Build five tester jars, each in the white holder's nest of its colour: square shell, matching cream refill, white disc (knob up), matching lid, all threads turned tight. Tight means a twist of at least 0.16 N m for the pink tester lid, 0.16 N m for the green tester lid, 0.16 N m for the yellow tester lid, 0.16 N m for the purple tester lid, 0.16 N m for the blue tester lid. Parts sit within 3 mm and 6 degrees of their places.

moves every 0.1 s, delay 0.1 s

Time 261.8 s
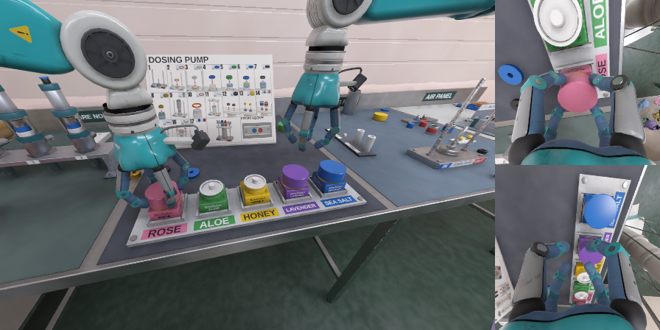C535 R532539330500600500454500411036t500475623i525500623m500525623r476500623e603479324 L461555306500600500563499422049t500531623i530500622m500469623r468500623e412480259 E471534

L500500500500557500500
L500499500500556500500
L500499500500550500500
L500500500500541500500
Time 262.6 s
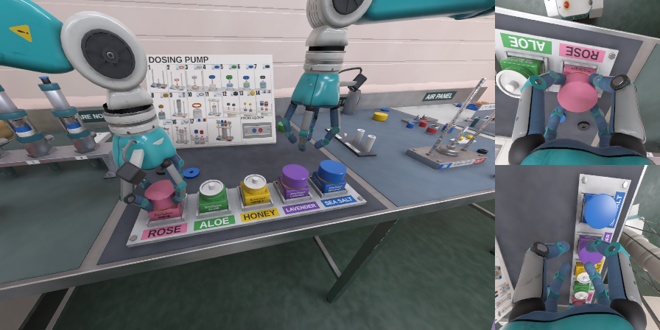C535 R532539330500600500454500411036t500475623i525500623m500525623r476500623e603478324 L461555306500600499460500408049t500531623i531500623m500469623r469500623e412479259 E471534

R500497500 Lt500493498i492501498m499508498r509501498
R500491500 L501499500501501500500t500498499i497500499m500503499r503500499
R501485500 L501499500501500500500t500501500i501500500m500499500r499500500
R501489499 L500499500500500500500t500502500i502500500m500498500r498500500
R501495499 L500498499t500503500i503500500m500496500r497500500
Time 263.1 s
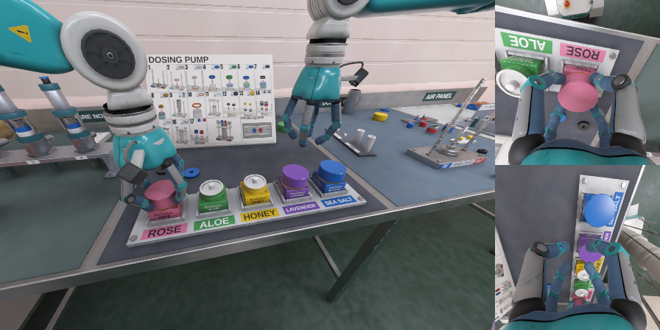C535 R532536330500600500454500411036t500475623i525500623m500525623r476500623e604477324 L461555306500600500460500408051t500533623i532500623m500469623r468500623e412479259 E471534

L500494499t500503500i504500500m500496500r496500500
L500488499500501500500r498500500
L501475499m500498500r498500500
L501463499500499500500t500501500m500498500
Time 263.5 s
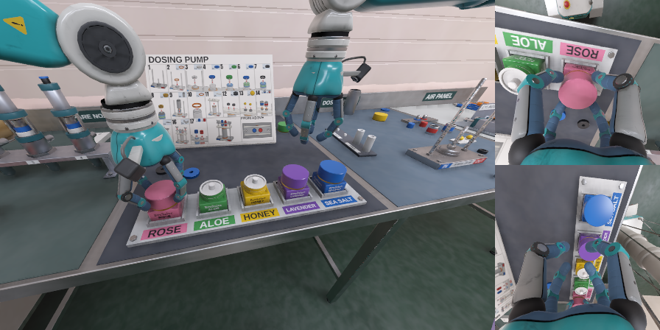C535 R532535330500600500454500411036t500475623i525500623m500525623r476500623e604476324 L461552306500600500459500409059t500536623i536500623m500465623r464500623e411476259 E471534

L500458499i501500500
L500460499500498500500
L501476499
L501491499
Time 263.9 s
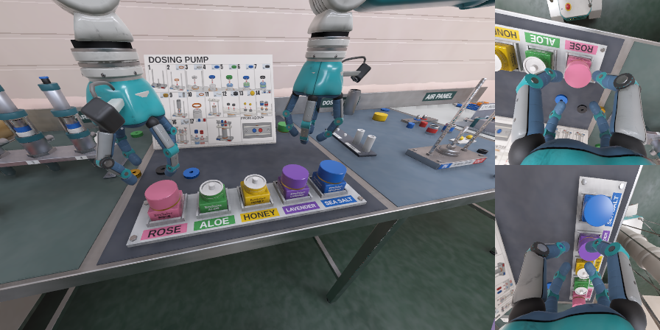C535 R532535330500600500454500411036t500475623i525500623m500525623r476500623e604476324 L461536306500600500462500408061t500537623i537500623m500463623r463500623e410467259 E471534

hold
hold
R500499499 B500499501
L500498499 B499499505
B499499512
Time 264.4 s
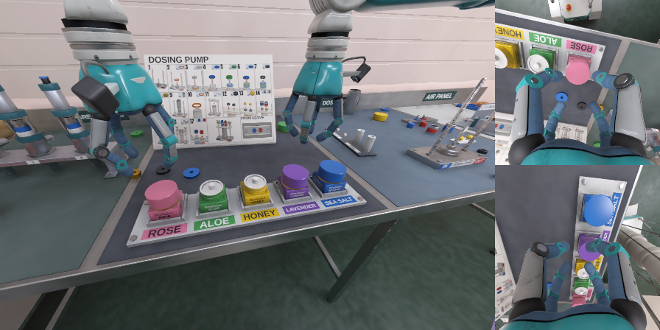C535 R532535330500600500454500411036t500475623i525500623m500525623r476500623e603477324 L461535306500600500462500408061t500537623i537500623m500463623r463500623e409467258 E471534

B499500518
B498500525
R499498499 L500499499 B497501530
B497502535
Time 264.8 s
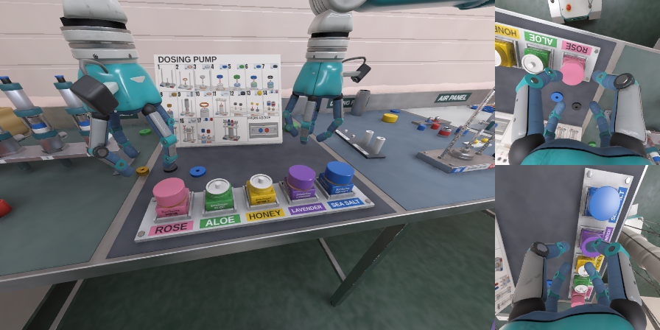C535 R532535330500600500454500411036t500475623i525500623m500525623r476500623e602477325 L461535306500600500462500408061t500537623i537500623m500463623r463500623e409467257 E471534

B497503539
L499499500 B497504545
B496506551
B496507556
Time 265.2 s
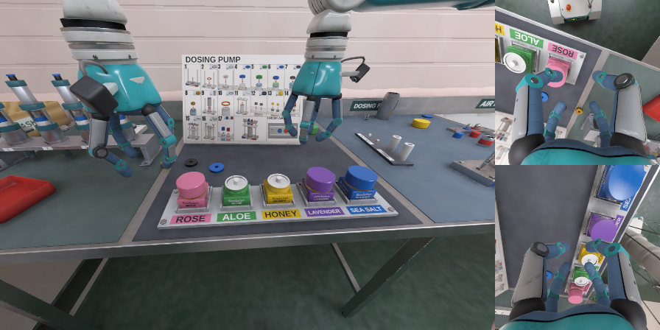C535 R531535330500600500454500411036t500475623i525500623m500525623r476500623e602477326 L461535306500600500462500408061t500537623i537500623m500463623r463500623e409467257 E471534

L500499499 B496509562
R499499500 B495510567
B494512571
B495514580
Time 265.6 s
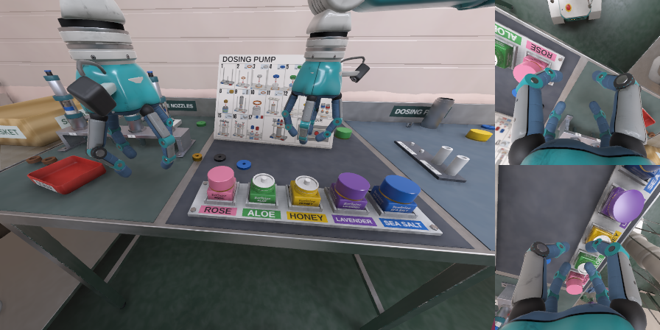C535 R531535330500600500454500411036t500475623i525500623m500525623r476500623e601477326 L461535306500600500462500408061t500537623i537500623m500463623r463500623e408467256 E471534

B496516586
R498499501 B495518588
R499499500 L499499500 B495520590
B495523590
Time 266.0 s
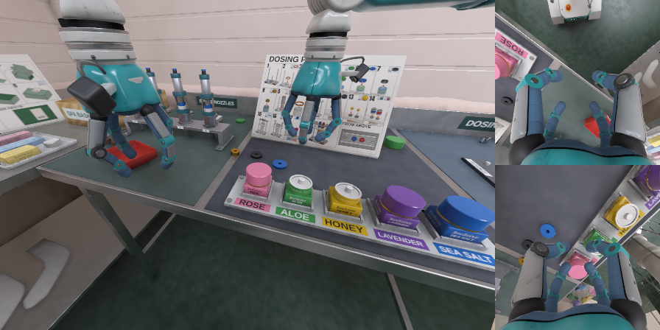C535 R531535330500600500454500411036t500475623i525500623m500525623r476500623e600477328 L461535306500600500462500408061t500537623i537500623m500463623r463500623e408467255 E471534

B495525589
B493527591
B493530593
L501499499 B493533595
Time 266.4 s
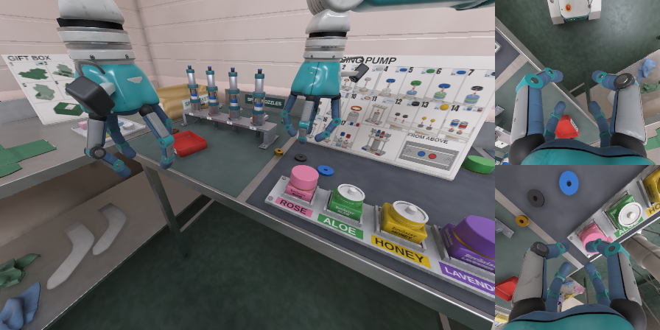C535 R531535330500600500454500411036t500475623i525500623m500525623r476500623e599477328 L461535306500600500462500408061t500537623i537500623m500463623r463500623e408467255 E471534

R498499500 B493535595
B493538591
B493541587
B493545580
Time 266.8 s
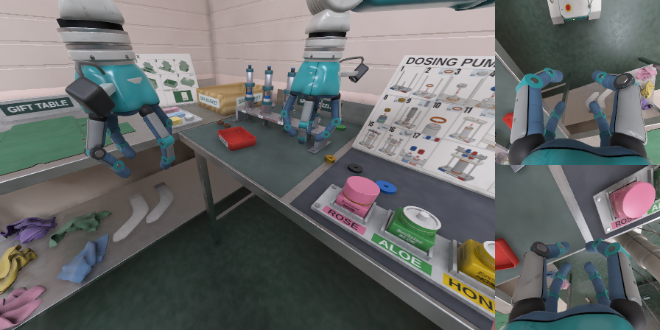C535 R531535330500600500454500411036t500475623i525500623m500525623r476500623e599477328 L461535306500600500462500408061t500537623i537500623m500463623r463500623e407467256 E471534

B492548577
B492551576
B492554575
L499499500 B492556572
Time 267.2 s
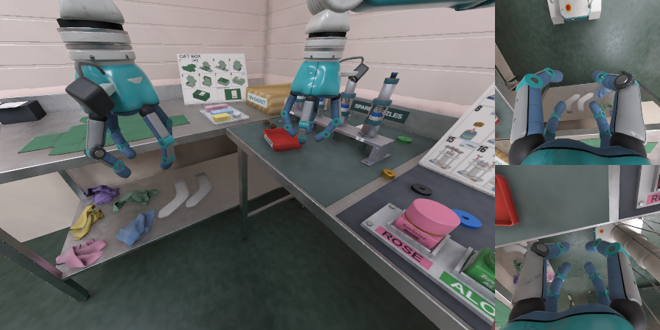C535 R531535330500600500454500411036t500475623i525500623m500525623r476500623e600477328 L461535306500600500462500408061t500537623i537500623m500463623r463500623e407467256 E471534

B492559567
B493561575
B494562587
B497564584
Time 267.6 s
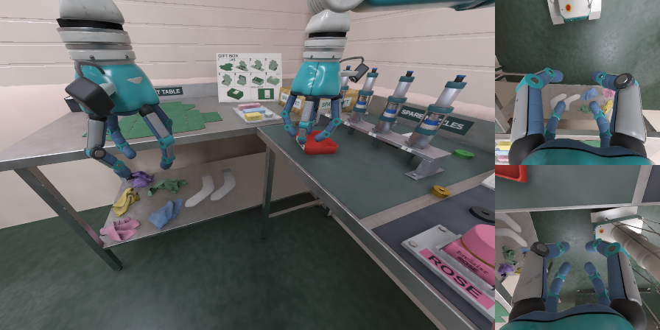C535 R531535330500600500454500411036t500475623i525500623m500525623r476500623e600477327 L460535306500600500462500408061t500537623i537500623m500463623r463500623e408467257 E471534

B499565583
B503567570
B507569535
R502500500 B506571516
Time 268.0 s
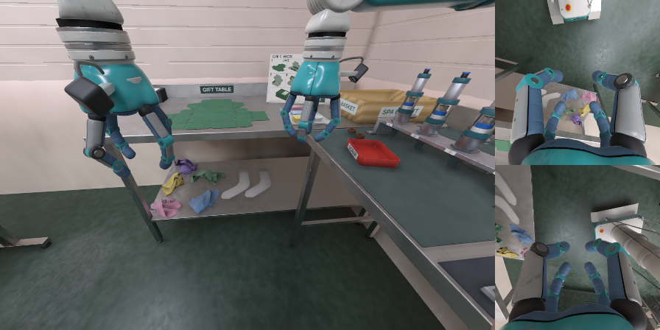C535 R531535330500600500454500411036t500475623i525500623m500525623r476500623e602477327 L460535306500600500462500408061t500537623i537500623m500463623r463500623e409467257 E471534

R504499498 B504573510
B503573511
L501498498 B502573520
B502574521
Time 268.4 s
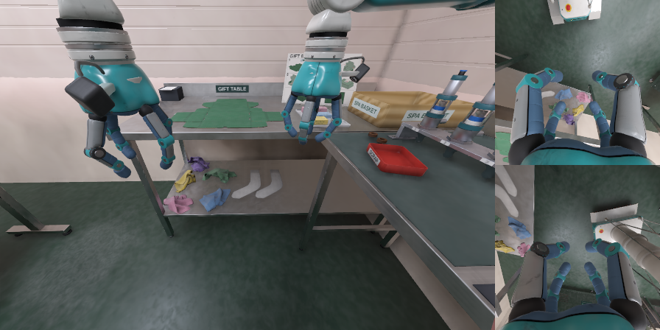C535 R531535329500600500454500411036t500475623i525500623m500525623r476500623e602477326 L461535306500600500462500408061t500537623i537500623m500463623r463500623e408467258 E471534

B502574514
B503575501
B501576492
R502498498 B494576488
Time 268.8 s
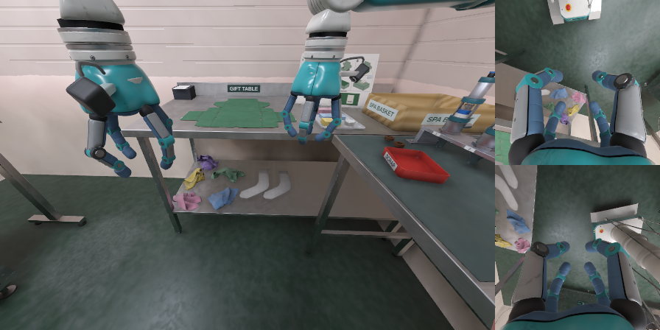C535 R531535329500600500454500411036t500475623i525500623m500525623r476500623e606477321 L461536306500600500462500408061t500537623i537500623m500463623r463500623e410467260 E471534

B483573502
B476571506
R500498498 B470571496
L502498499 B463569489
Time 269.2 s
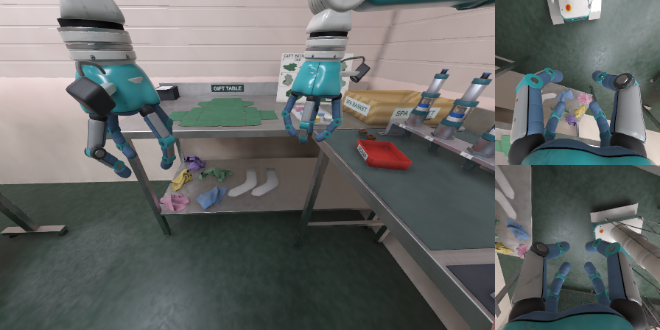C535 R531535329500600500454500411036t500475623i525500623m500525623r475500623e606477321 L461535306500600500462500408061t500537623i537500623m500463623r463500623e411467258 E471534

B456568485
R501498498 B449565480
B444563475
B440561472
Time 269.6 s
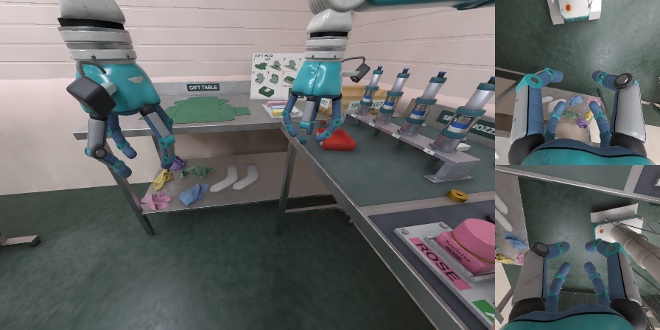C535 R531535329500600500454500411036t500475623i525500623m500525623r475500623e604477324 L461535306500600500462500408061t500537623i537500623m500463623r463500623e409467258 E471534

L501499500 B435558467
B431556463
R501498498 B429552462
R501498499 B428549462
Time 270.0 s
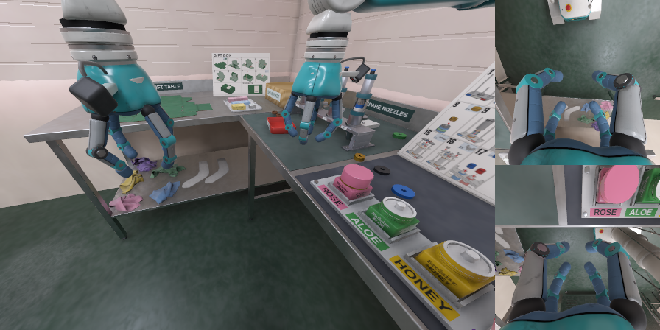C535 R531535330500600500454500411036t500475623i525500623m500525623r475500623e607477319 L461535306500600500462500408061t500537623i537500623m500463623r463500623e412467257 E471534

B428546460
L500499500 B429544459
B431540461
B433537463
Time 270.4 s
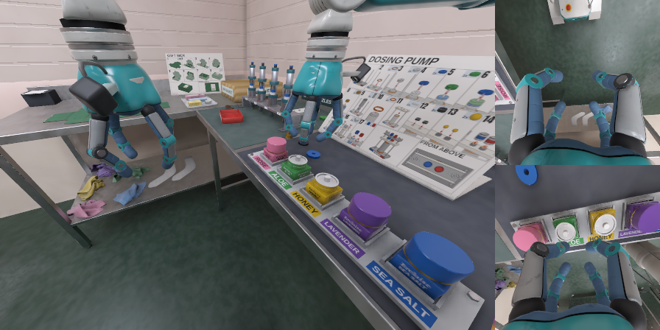C535 R531535330500600500454500411036t500475623i525500623m500525623r475500623e607477319 L461535306500600500462500408061t500537623i537500623m500463623r463500623e412467258 E471534

B435535461
R501499500 B439532466
B442529470
B447527474
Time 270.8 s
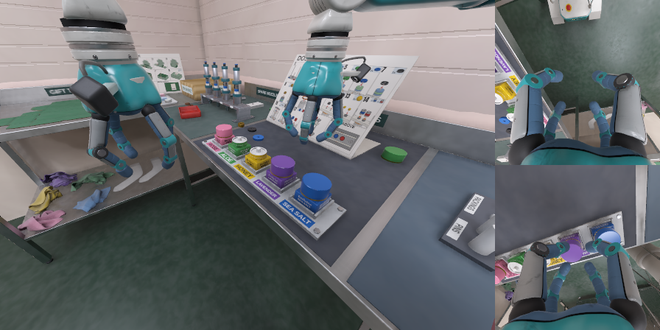C535 R532535330500600500454500411036t500475623i525500623m500525623r475500623e607477320 L461535306500600500462500408061t500537623i537500623m500463623r463500623e411467258 E471534

B452526478
R499499500 B457523484
B462522489
B469520496
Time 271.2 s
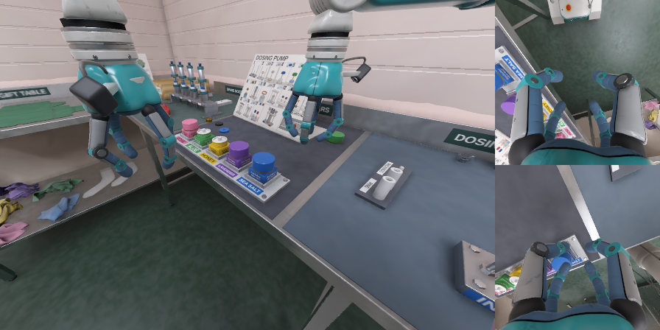C535 R532535330500600500454500411036t500475623i525500623m500525623r475500623e605477322 L461535306500600500462500408061t500537623i537500623m500463623r463500623e410467259 E471534

R499499501 B475519502
B483518509
hold
R499499500 L499499500
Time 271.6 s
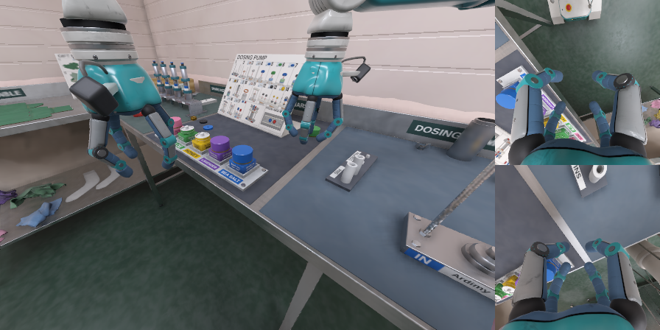C535 R532535330500600500454500411036t500475623i525500623m500525623r476500623e602477325 L461535306500600500462500408061t500537623i537500623m500463623r463500623e409467258 E471534

hold
hold
hold
hold
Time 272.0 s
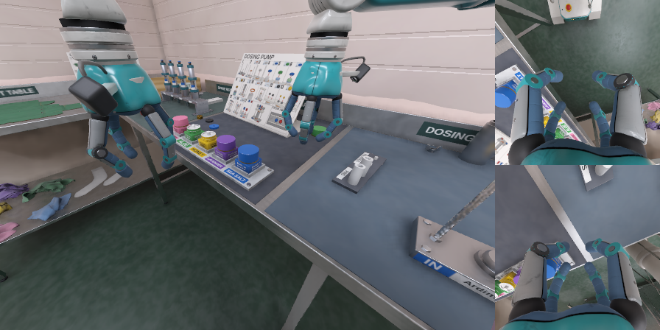C535 R531535330500600500454500411036t500475623i525500623m500525623r475500623e603477324 L461535306500600500462500408061t500537623i537500623m500463623r463500623e409467259 E471534

hold
hold
hold
hold
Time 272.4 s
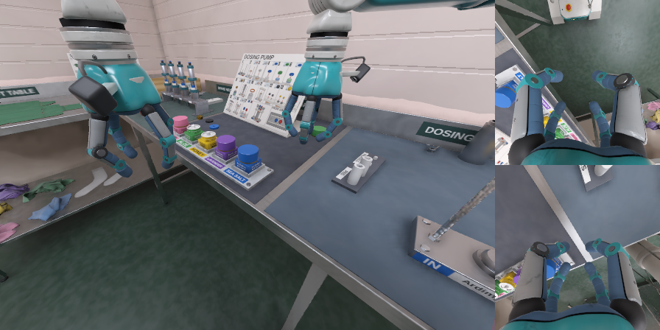C535 R531535330500600500454500411036t500475623i525500623m500525623r475500623e603477324 L461535306500600500462500408061t500537623i537500623m500463623r463500623e409467259 E471534

B500500500 E498500
E481500
E451500
E421500
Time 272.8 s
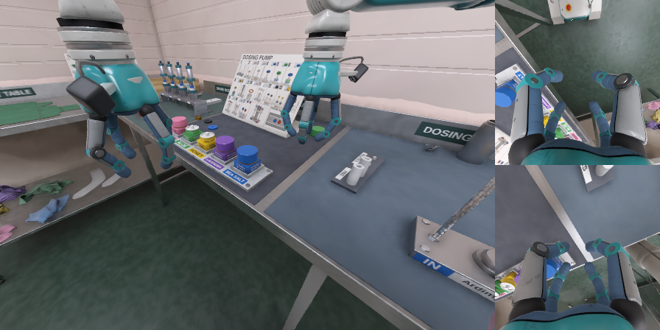C535 R527535331500600499458499409036t500475623i525500623m500525623r475500623e600477327 L458536304500600500465500406061t500537623i537500623m500463623r463500623e409467254 E469534

E404500
E408500
E434500
hold
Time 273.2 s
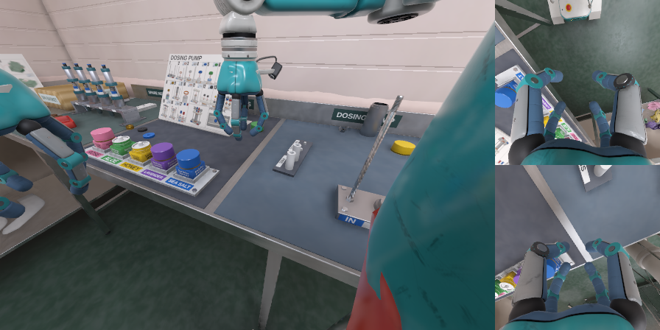C535 R488535333500600500494500400036t500475623i525500623m500525623r475500623e556477357 L434535283500600500502500400061t500537623i537500623m500463623r463500623e405467219 E448534

hold
hold
hold
hold
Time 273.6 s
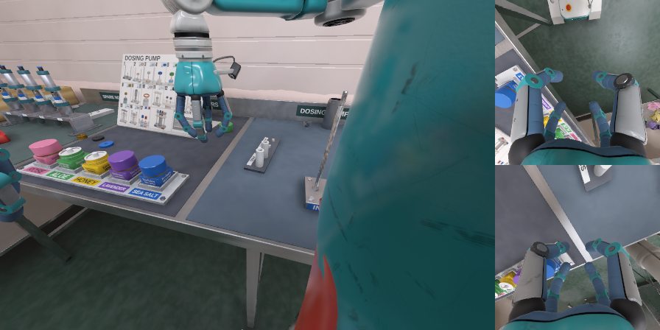C535 R480535332500600500503500400036t500475623i525500623m500525623r475500623e545477362 L429535277500600500511500401061t500537623i537500623m500463623r463500623e406467211 E443534

hold
R508485502500497500500t500498500i502500500m500502500r498500500
R517474507500494500500t500490500i510500500m500510500r490500500
R535478516500487500500t500487500i513500500m500514500r486500500
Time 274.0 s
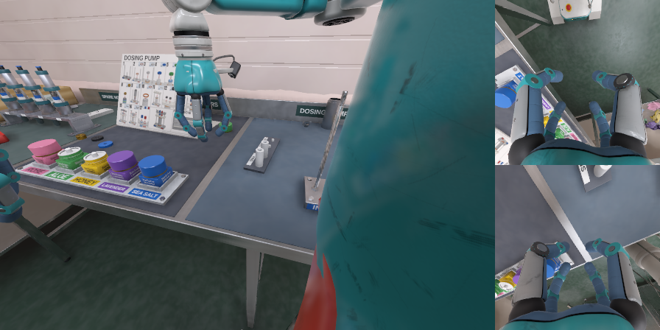C535 R482532333500600500506500400038t500474623i526500623m500526623r474500623e549473362 L429535277500600500511500401061t500537623i537500623m500463623r463500623e407467211 E443534

R553490524500480500500i511500500m500511500
R562499528500476500500
R563503528501475500500
R562504528501475500500t500499500
